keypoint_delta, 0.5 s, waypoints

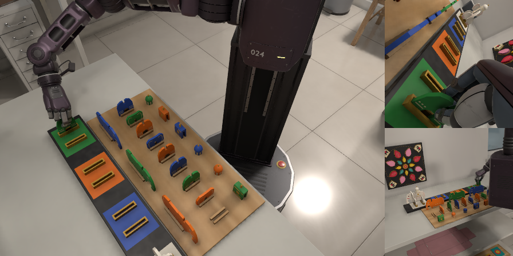R -391 689 567, -15 96 -25, 59 -11 -80, 2, tips 13 30 104, 20 43 106, 5 45 105, -9 35 47, -18 35 43. Base. Camera 1536, -1 79 62, 100 1 0

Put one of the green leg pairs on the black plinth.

R497504497507501500502502507t503510497i498493497m500497498r501499501l501499501 B500500500
